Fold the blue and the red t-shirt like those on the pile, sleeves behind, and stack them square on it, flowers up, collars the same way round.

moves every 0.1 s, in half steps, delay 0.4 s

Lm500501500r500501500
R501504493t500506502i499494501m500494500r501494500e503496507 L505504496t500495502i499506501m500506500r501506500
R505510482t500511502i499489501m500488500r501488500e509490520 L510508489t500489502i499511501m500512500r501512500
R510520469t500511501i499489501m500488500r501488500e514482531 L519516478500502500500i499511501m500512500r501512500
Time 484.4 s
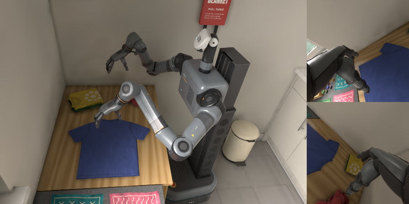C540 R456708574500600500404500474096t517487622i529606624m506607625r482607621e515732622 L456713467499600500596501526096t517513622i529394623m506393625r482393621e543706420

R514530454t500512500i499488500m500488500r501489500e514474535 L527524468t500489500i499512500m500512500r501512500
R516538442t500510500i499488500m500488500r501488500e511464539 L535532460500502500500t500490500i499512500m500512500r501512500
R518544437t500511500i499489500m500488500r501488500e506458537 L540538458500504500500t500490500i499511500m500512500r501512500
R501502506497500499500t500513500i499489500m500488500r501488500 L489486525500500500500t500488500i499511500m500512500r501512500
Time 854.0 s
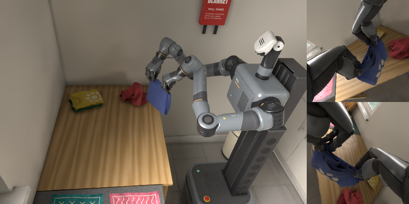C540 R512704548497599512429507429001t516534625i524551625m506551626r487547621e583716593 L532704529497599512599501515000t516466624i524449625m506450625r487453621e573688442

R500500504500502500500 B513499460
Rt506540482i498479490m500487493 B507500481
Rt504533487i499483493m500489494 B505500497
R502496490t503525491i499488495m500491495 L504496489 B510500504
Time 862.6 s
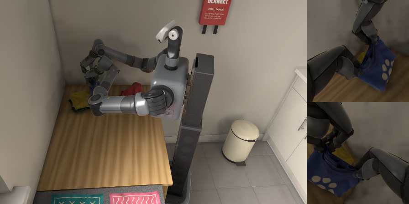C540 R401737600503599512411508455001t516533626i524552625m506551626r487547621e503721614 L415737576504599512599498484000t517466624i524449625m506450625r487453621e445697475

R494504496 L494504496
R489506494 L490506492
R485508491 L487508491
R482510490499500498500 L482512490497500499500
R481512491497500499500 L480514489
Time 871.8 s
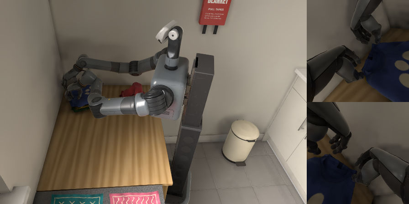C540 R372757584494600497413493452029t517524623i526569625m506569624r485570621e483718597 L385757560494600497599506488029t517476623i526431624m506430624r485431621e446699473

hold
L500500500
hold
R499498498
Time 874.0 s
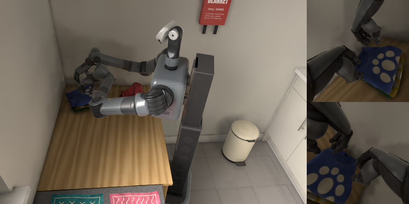C540 R392749595495600504411497454029t517524623i526569625m506569624r485570621e500725608 L406750571495600504599506486029t517476623i526431624m506430624r485431621e446700474

R518504510502502499500 L517504508502500499500
L508504503
L503502501
hold
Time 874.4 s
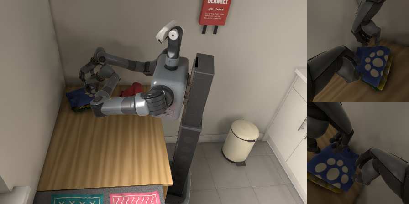C540 R400750599495600507411499454029t517524623i526569625m506569624r485570621e508726611 L413750576496600507599505485029t517476623i526431624m506430624r485431621e447701476

hold
R500504500t500497500i500503500m500503500r500503500 L500502500t500504500i500497500m500497500r500496500
R500506500t500494500i501506500m500507500r499507500 L500504500t500507500i501494500m500494500r499493500
R503510501m500506500 L500510500
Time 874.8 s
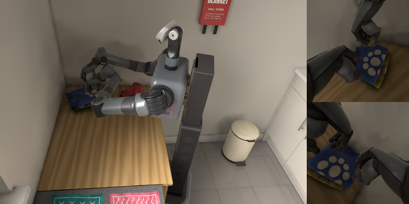C540 R401751600496600508411499455029t517524623i526569625m506569624r485570621e510727612 L415751576496600508599505485029t517476623i526431624m506430624r485431621e447702477

R503514501t500496500 L501514502
R500518500 L503516501r500499500
R500520500 L503518501
R503518501 L503520501
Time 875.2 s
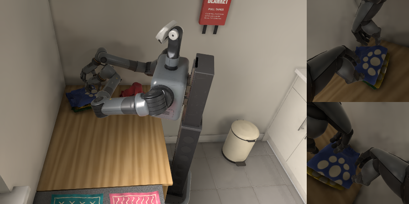C540 R401751600496600507411499455036t517521623i526573625m506574624r485574621e510727612 L415752576496600508599505485037t517480623i526427624m506427624r485426621e447702477

R503518501 L500520500
R501520502 L500520500
R501520502 L501520502
R501520502 L503520501
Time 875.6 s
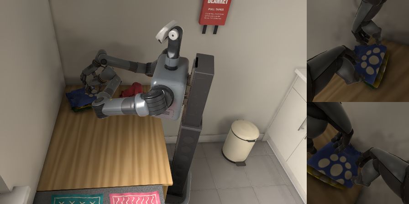C540 R401755600496600507411499455041t517518623i526575625m506576624r485576621e511728611 L415755577496600508599505485042t517482623i526425624m506424624r485424621e448703477

R502518499 L502518499
R502518499 L502518499
R503520501 L503520501
R501520502 L501520502
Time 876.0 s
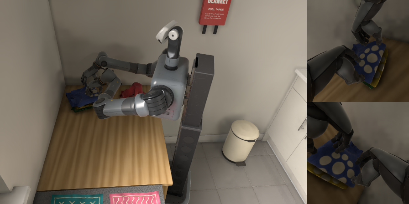C540 R402760600496600507411499455041t517518623i526575625m506576624r485576621e512729611 L415760577496600508599505485042t517482623i526425624m506424624r485424621e449705478

R500520500 L500520500e501500502
R500518500 L500518500
R502518499 L502518499
R502518499 L502518499
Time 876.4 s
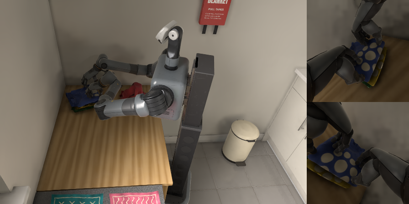C540 R402764601496600507411500455041t517518623i526575625m506576624r485576621e513730610 L416764577496600508599505485042t517482623i526425624m506424624r485424621e450707478

R502516499 L500516500
R500510500 L500510500
R500508500 L502508499
hold
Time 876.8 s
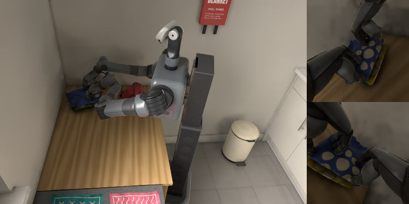C540 R402768601496600507411499455041t517518623i526575625m506576624r485576621e513731609 L416768577496600508599505485042t517482623i526425624m506424624r485424621e451708479

Ri500501500 L500502500
hold
hold
hold
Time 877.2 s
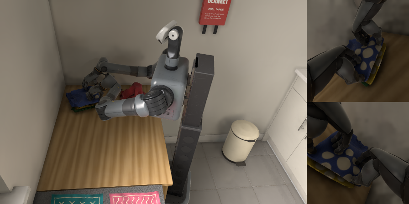C540 R402771601496600507411499455041t517518623i526575625m506576624r485576621e513731609 L416771577496600508599505485042t517482623i526425624m506424624r485424621e452709479

hold
R501502502
Lm500499500
hold
Lm500499501
hold
Ri500500499
hold
L500502500
R500502500 L500504500
R500506500 L500506500
R500508500i500500501 L500508500
R500510500 L500510500
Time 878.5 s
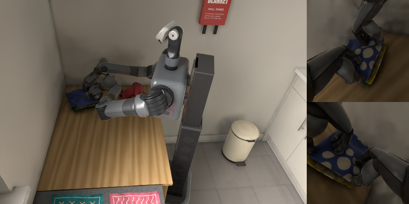C540 R402771601496600507411499455041t517518623i526576624m506576624r485576621e514731609 L416771577496600508599505485042t517482623i526425624m506424625r485424621e452709479

R500512500i500499501 L500512500m500500499
R500512500 L500512500
R500512500 L500512500
R500512500 L500512500
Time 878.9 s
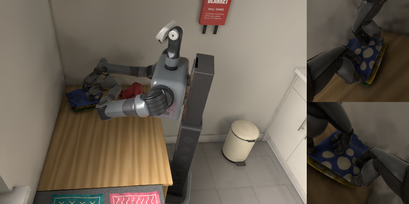C540 R402772601496600507411499455042t517518623i526576624m506576624r485576621e514732609 L416772577496600508599505485042t517482623i526425624m506424625r485424621e452709480

R500512500 L499512498i500499501
R500510500 L497510499m500499501
Rt500499501 L498510501
R498508501
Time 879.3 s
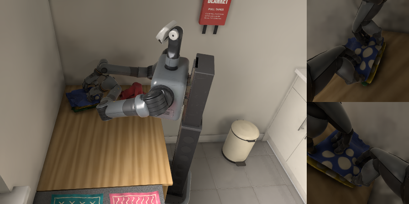C540 R402774601495600507411499455041t517518623i526575625m506576624r485576621e514732608 L416774577496600508599505485042t517482623i526425624m506424624r485424621e453710480

Lt499500501
hold
Ri500501499
Lr500500501
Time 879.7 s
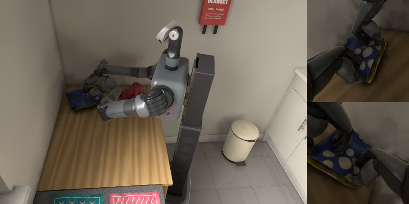C540 R402774601495600507411499455041t517518623i526575625m506576624r485576621e514732608 L416775577495600508599506485042t517482623i526424625m506424624r485424621e453711480

Lt500501500
hold
Rt500500499 L499506498i500500499m500499501
R501500502i500500501 L499500498t501501499
R500492500 L498494501
R498484501 L498486501r500500499
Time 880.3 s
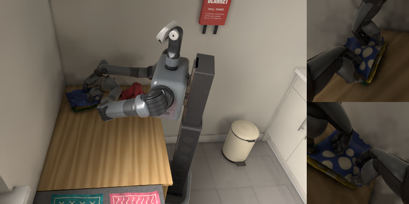C540 R402775601495600507411499455042t517518624i526576624m506576624r485576621e514732608 L416775577495600508599506485041t516482624i526424625m506424624r485424622e453711480

R498476501 L497476499
R497468499 L497468499
R497464499 L497466499e489482494
R499462498 L498464501m500500499e488480497
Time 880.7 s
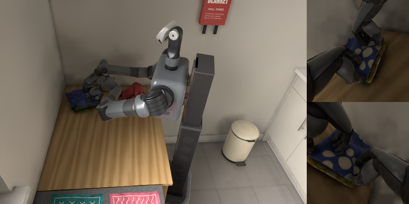C540 R402773601495600507411499455042t517518623i526576625m506576624r485576621e514732608 L416773577496600508599505485042t517482623i526424624m506424625r485424622e453710480

R499462498 L498462501
R497462499 L499462498
R497464499 L498464496
R499464498 L499464498
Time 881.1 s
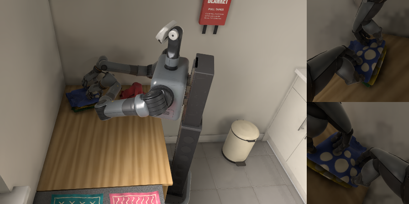C540 R402766601496600508411499455042t517518623i526576625m506576624r485576621e513731609 L415767577496600508599505485042t517483623i526424624m506423625r485424621e451708479

R499464498 L499464498
R499468498 L499468498
R498474496 L497474499
R499480498 L500480500
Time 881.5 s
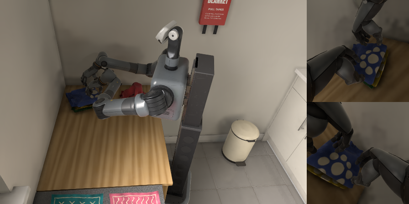C540 R402758600496600507411499455042t517518623i526576625m506576624r485576621e512729611 L415758577496600508599505485042t517483623i526424624m506424624r485424621e449705478

R499488498 L500486500
R500494500
hold
hold
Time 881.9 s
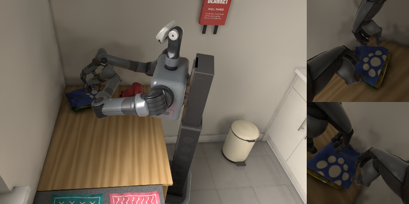C540 R401752600495600508411499455042t517518623i526576625m506576624r485576621e510727612 L415752576496600508599505485042t517483623i526424624m506424624r485424621e448703477

R494500496i500498500m500499500r500498500 L494502496m500501500r500501500
R489502494t500506500i499495500m500495500r500494500 L488502492498500501500t500494500i499505500m500506500r500505500
R480504489497498499500t500509500 L480504489t500497501i500504501m500504501e495490494
R474506486t500504500i499495500m500495500r501494500 L475506487497500499500t500492499i500504500m500501500r500504500
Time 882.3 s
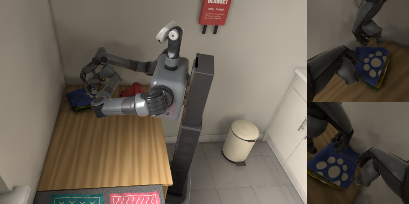C540 R401751600496600507411499455042t517518623i526576625m506576624r485576621e510727612 L415751576496600508599505485042t517483623i526424624m506424624r485424621e447702477

R469510485497498499500t500503500i499494500m500495500r500495500 L469508485497498499500t499500500i500501500m500501500
R467510484496500500500t500502500m500496500 L468510482497498499500t500496500i500505500m500506500r500504500
R466512483496500500500i500497500 L466512483497498499500m500505500r500504500
R468514484497498499500t500501500i500498500 L467514484496500500500t500497500m500505500
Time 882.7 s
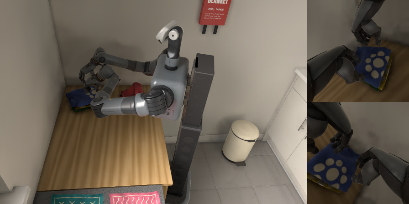C540 R398751598496600506411499454032t517523623i526571625m506571624r485571621e507726612 L412751575496600507599505485035t517479624i526428625m506428625r485428621e447701476

R468514484498498501500t500507499i500495499m500498500 L468514484496500500500t500496499i500503499
R468516484496500502500t500500501i500499500m500500501 L469516485497498499500t501485497i499508498m500505499
R469518485496500500500t500505499i500498499m500498500 L469518485497498499500t500499500i500501500m500501500
R469520485496498500500t500498500i500503500m500501500 L471520485t501493499i500504499m500502499
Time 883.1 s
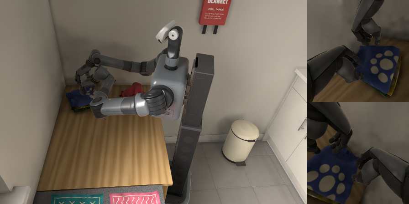C540 R391754595497600504411499454025t517525623i525566625m506567624r486567621e501725608 L404754571497600504599504486027t517475623i525432625m506432625r486432621e446701475

R472522486t500499500 L472524486496498502500t499506501i500496501m500498500
R474526486498498501500m500501500 L472526486t499504501
R475526487496498502500 L475524487497498499500t499505501
R472526486 L474526486497498499500
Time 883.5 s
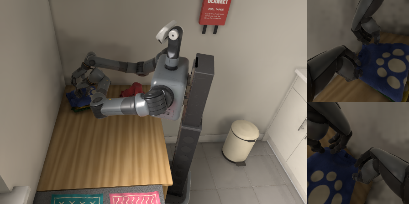C540 R384758591497600501412498453020t517529623i525564624m506566625r486567621e495724605 L398757568497600501599503486015t517468622i525437624m506435624r486433621e446701475

R474526486 L474526486498500501500
R474526486 L474526486
R476528487 L476528487e502502504
R479528488 L479530488
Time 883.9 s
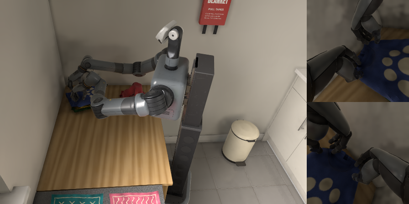C540 R378763588497600498413497451023t517527623i525566624m506567625r486567621e489722601 L391763564498600499599502488022t517472623i525434624m506434624r486433621e447702476

R482528490500500500500 L482528490
R487526491 L486526493
R490520493 L490520493
R494516496 L493516494
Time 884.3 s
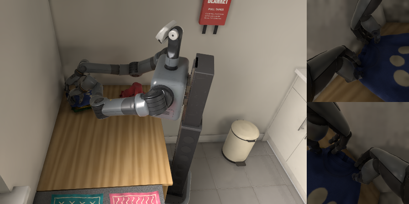C540 R372769585497600498413497451023t517527623i525566624m506567625r486567621e483719596 L386769561497600498599503488022t517472623i525434624m506434624r486433621e448703476

hold
Rt500501500 Lt500501501m500499501
hold
R499504498 L499504498
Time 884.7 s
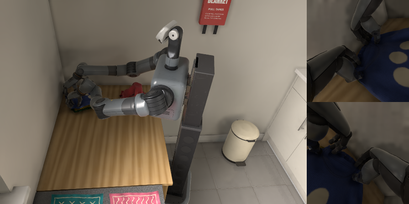C540 R370774584497600498413497451023t517527623i525566624m506567625r486567621e479717591 L383774560497600498599503488022t517473623i525434624m506434624r486433621e449705478

R499504498i500501501
Lt501500500i500499501
hold
hold
Li500499500
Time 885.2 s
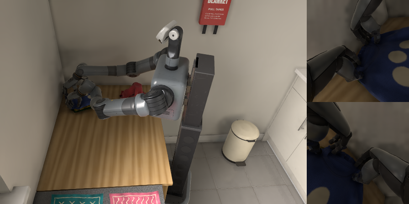C540 R369774583497600499413497451023t517527624i525566624m506567625r486567621e479717591 L383775560497600498599503488023t517473624i525434624m506433625r486433621e449705478

Rt501502500
Lt499500499
R501504502i500500499
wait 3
R498496501t500499500i500502500m500502500r500502500 L498494501t500502500i500497499m500498499r500498500
R498486501t500492500i501507500m500507500r499507500 L499484503t500508500i501491499m500492499r499493500
R501474502t500491500 L501472502t500509500i501490499m500491499
R503464503t500491500 L503462501t500508500i501493500m500494500
R505452502t500496500 L507454501t500502501i500499501m500499501
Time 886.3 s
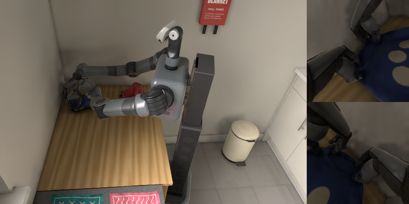C540 R369774583497600499413497451023t517527624i525566624m506567625r486567621e479717591 L383775560497600498599503488023t517473623i525433625m506433625r486433621e449705478

R510448502t499500500 L510450502i500502501e486478484
R515446504501500502500t500502500 L514446502501500502500t500498500e485476482
R521448503 L520448504503500501500e488482483
R525452506502500499500 L524452504e491484484
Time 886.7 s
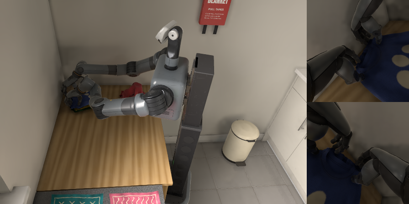C540 R369769584497600498413497451037t517519624i526573624m506573625r485573621e480717593 L383769560497600498599503488040t517481623i526424624m506425624r485426621e448704476

R527456507502500499500 L527456507
R529458506502502499500 L532458507502502499500
R536462506502502499500 L536462506
R536468506 L535468504502502499500
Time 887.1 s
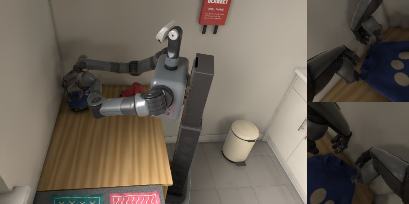C540 R373758584496600499413496451038t517519624i526573624m506574625r485574621e483718597 L386758561496600499599504488038t517480624i526426625m506426625r485426621e445699472

R533474505502500499500 L533474505
R526482504 L526484504502500499500
R519490502502502499500 L519490502
R510496502 L509496500
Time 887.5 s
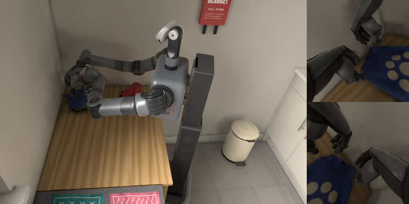C540 R379749586496600501412497452037t517520624i526573624m506574625r485574621e489720602 L393749562496600501599504487038t517480623i526426625m506426625r485426621e444697469

L504498500
hold
hold
hold
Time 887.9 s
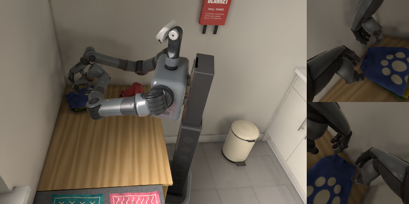C540 R385745587496600502412498453037t517520624i526573624m506574625r485574621e493722605 L399745563496600502599504487038t517480623i526426625m506426625r485426621e443697468

hold
R508498499 L507498501
R519496498 L517496499
R529492500502500499500 L528494498500502500500
R537492499 L537492499e498498490
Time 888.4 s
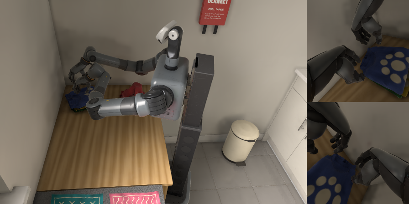C540 R386745587497600502412498453037t517520624i526573624m506574625r485574621e493722605 L399745563497600502599504487038t517480623i526426625m506426625r485426621e443697468

R546490499 L546490499502500499500e499498492
R552490498 L552488498502500499500e500502491
R554488498502502499500 L555488499e501504493
R554490498 L554488498
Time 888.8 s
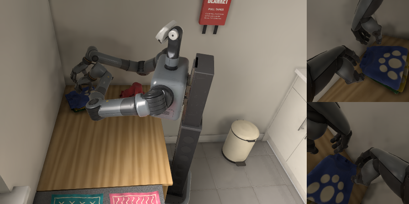C540 R390743587497600503412498453037t517520624i526573624m506574625r485574621e496723607 L404744563497600502599504486038t517480623i526426625m506426625r485426621e443697467

R553488500 L552488498502502499500
R551488501501500497500 L550490499
R546490499 L546492499
R541492499 L542492501
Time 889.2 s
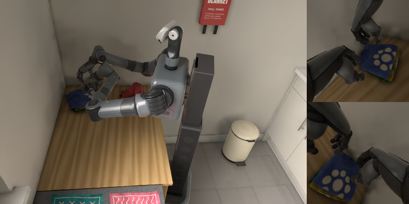C540 R401741586496600504411499454037t517520624i526573624m506574625r485574621e504726609 L415741563497600503599504486038t517480623i526426625m506426625r485426621e443697465

R530494499 L530492499
R522496499 L520494500
L511498500
hold
